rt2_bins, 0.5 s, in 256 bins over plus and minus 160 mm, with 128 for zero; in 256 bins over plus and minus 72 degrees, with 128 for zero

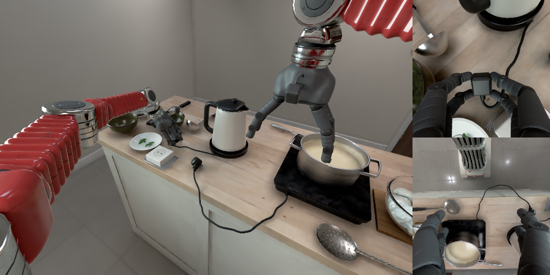R 464 86 320, 0 0 -100, 0 100 0, 126, tips 18 -74 147, 18 74 147, -18 74 147, -18 -74 147. L 646 568 48, 39 -25 -89, -69 -71 -11, 30, tips 19 22 146, 18 -23 146, -18 -20 145, -18 25 146. Head 33 34. Camera 97 48 544, 70 45 -56, 54 -84 0

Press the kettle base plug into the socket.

0 128 128 128 128 128 128 0 128 128 128 128 128 128 128 128 128 128 128 128 119 130 153 133 135 182 226 127 120 122 128 138 118 128 138 119 128 119 118 128 128
